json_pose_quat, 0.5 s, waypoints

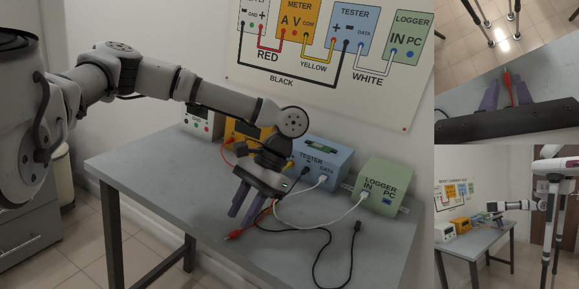R 646 -11 48, -49 3 -87, 5 100 0, 30. Base. Camera 202 -355 500, 64 62 -46, 72 -68 9
{"arm": {"position": [0.646, -0.011, 0.048], "rotation": [0.254, -0.025, -0.967, -0.008], "gripper": 0.030}, "base": [0.000, 0.000, 0.000]}

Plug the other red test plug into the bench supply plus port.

{"arm": {"position": [0.640, -0.012, 0.016], "rotation": [0.259, -0.025, -0.966, -0.009]}}
